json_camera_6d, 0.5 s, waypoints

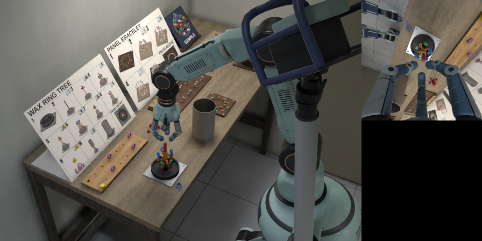R -49 51 1497, -2 75 66, -84 -38 40, 21, tips 0 -18 147, 16 9 147, -16 9 146. Base. Camera 1186, 1 -76 -65
{"arm": {"position": [-0.049, 0.051, 1.497], "rotation": [-0.549, 0.542, -0.636, -0.835, -0.377, 0.400], "gripper": 0.021, "thumb": [0.000, -0.018, 0.147], "index": [0.016, 0.009, 0.147], "middle": [-0.016, 0.009, 0.146]}, "base": [0.000, 0.000, 0.000]}

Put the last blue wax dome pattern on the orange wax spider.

{"arm": {"position": [-0.016, 0.120, 1.478], "rotation": [0.060, 0.658, -0.750, -0.998, 0.025, -0.058], "gripper": 0.003, "thumb": [0.000, -0.008, 0.147], "index": [0.007, 0.004, 0.147], "middle": [-0.009, 0.005, 0.147]}, "base": [0.000, 0.000, 0.000]}
